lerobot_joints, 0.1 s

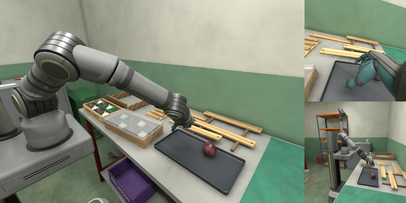R joints 78 53 41 88 15 32 -36, 485 -283 855, 11 48 -87, 93 -35 -8, 43, tips 12 2 105, 13 77 106, 5 37 62. Torso joints 522. Base. Camera 43 -596 1204, 62 69 -38, 73 -68 -4
{"j1.pos": 78.2, "j2.pos": 53.2, "j3.pos": 40.9, "j4.pos": 87.8, "j5.pos": 15.2, "j6.pos": 31.8, "j7.pos": -35.8, "grip.pos": 53, "thumb_x.pos": 12.3, "thumb_y.pos": 1.8, "thumb_z.pos": 104.5, "index_x.pos": 12.6, "index_y.pos": 77.2, "index_z.pos": 105.8, "middle_x.pos": 5.2, "middle_y.pos": 36.8, "middle_z.pos": 62.0, "t1.pos": 522.2, "forward.pos": 0.0, "left.pos": 0.0, "turn_left.pos": 0.0}

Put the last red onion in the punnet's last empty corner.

{"j1.pos": 78.1, "j2.pos": 54.7, "j3.pos": 38.2, "j4.pos": 83.9, "j5.pos": 18.0, "j6.pos": 28.5, "j7.pos": -30.4, "grip.pos": 53, "thumb_x.pos": 12.5, "thumb_y.pos": 1.5, "thumb_z.pos": 104.5, "index_x.pos": 12.6, "index_y.pos": 77.4, "index_z.pos": 105.7, "middle_x.pos": 5.2, "middle_y.pos": 36.6, "middle_z.pos": 61.5, "t1.pos": 522.2, "forward.pos": 0.0, "left.pos": 0.0, "turn_left.pos": 0.0}
